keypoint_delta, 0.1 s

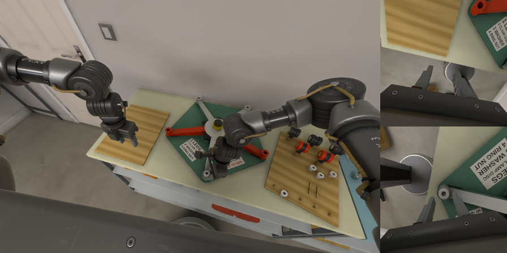R 87 633 240, -19 98 -3, -17 0 99, 42. L -250 510 319, 0 100 0, 96 0 -27, 51. Base. Head 9 52. Camera 713, 0 79 62, 100 0 0

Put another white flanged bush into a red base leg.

R545485487499502503511502505 L500500500
